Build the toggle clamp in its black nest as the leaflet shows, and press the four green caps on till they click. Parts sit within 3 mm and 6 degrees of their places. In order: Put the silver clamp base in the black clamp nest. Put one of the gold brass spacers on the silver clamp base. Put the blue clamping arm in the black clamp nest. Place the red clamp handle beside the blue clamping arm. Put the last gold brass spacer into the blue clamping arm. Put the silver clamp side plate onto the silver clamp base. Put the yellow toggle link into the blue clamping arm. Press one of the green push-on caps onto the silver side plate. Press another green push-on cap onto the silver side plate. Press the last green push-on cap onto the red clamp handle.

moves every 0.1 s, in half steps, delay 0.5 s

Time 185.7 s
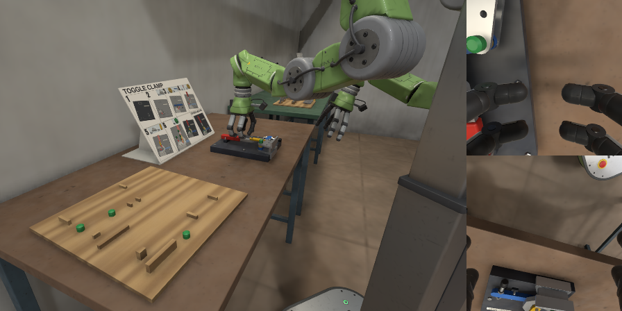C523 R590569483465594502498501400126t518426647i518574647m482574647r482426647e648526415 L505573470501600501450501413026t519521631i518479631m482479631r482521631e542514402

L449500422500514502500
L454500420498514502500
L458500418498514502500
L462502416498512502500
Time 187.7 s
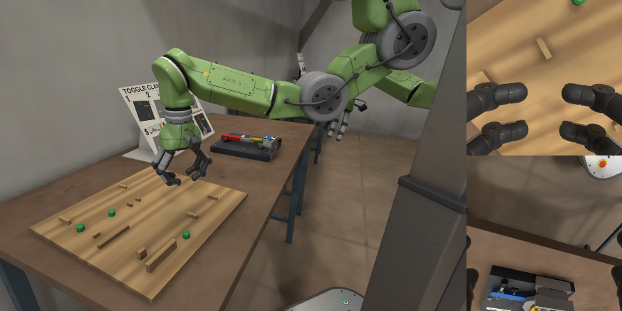C523 R590568483465594502498501400126t518426647i518574647m482574647r482426647e648526415 L468573384501600501414501449026t519521631i518479631m482479631r482521631e543521385

L505546488
L502540496
L500532498
L500524500
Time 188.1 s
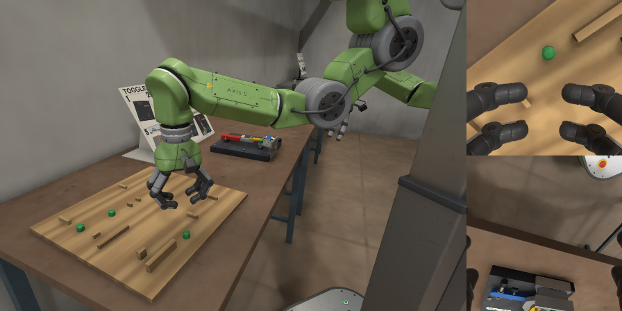C523 R590568483465594502498501400126t518426647i518574647m482574647r482426647e648526415 L470578368500600501409501458026t519521631i518479631m482479631r482521631e544524384

L502516500
L502508500
L502502500
hold
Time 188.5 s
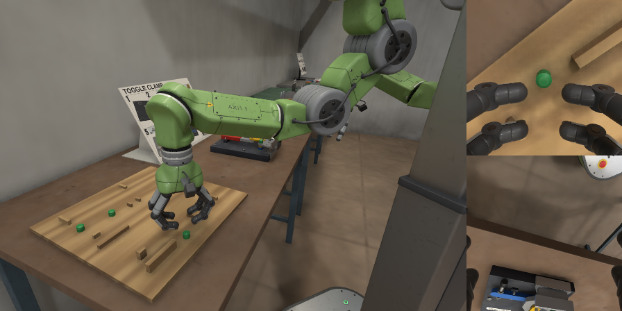C523 R590568483465594502498501400126t518426647i518574647m482574647r482426647e648526415 L470588364501600500409501459026t519521631i518479631m482479631r482521631e544528384

hold
hold
hold
hold
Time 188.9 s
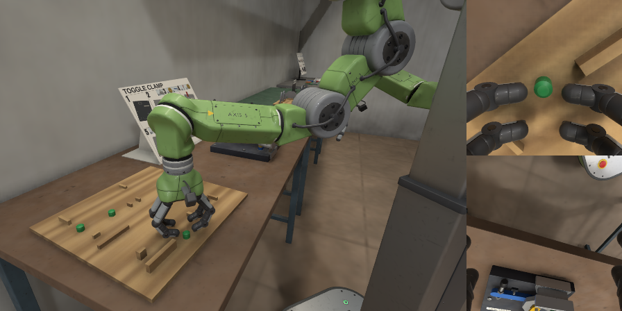C523 R590568483465594502498501400126t518426647i518574647m482574647r482426647e648526415 L470592364501600500409501459026t519521631i518479631m482479631r482521631e544529384

L502500502
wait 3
L502502500t500493500i500505500m500505500r500495500
L502504500
L502504502i500505500m500505500r500495500
Li500505500m500505500r500494500
